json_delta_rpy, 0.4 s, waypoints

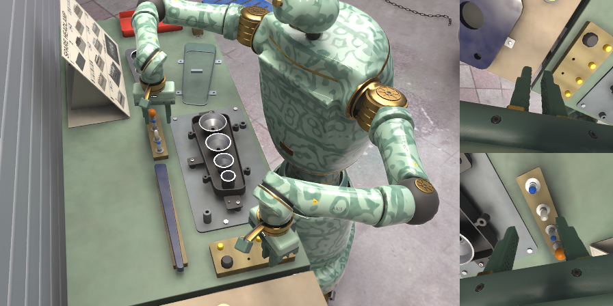R 460 -236 112, -1 -2 -100, 83 -56 0, 50. L 541 339 173, 0 0 -100, -14 -99 0, 15. Base. Camera 967 732 1083, -43 -54 -72, -78 62 0

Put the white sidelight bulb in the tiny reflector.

{"right": {"position": {"x": 3.1, "y": -16.7, "z": -17.5}, "rotation": {"roll": 0.7, "pitch": -0.5, "yaw": 0.1}}, "left": {"position": {"x": 0.2, "y": 0.3, "z": -0.2}}, "base": {"forward": -0.1, "left": -0.1, "turn_left": 0.0}}
